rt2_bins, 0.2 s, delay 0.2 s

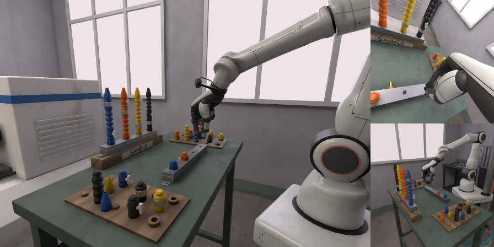R 501 64 915, -1 1 -100, 97 -25 -1, 8, tips 21 47 176, 22 89 178, 9 64 89, -15 60 80, -31 60 72. Base. Camera -11 609 1108, 73 -65 -20, -66 -75 1

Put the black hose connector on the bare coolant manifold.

0 128 128 128 128 128 128 255 128 128 128 128 128 128 128 128 128 128 128 128 128 128 128 128 128 128
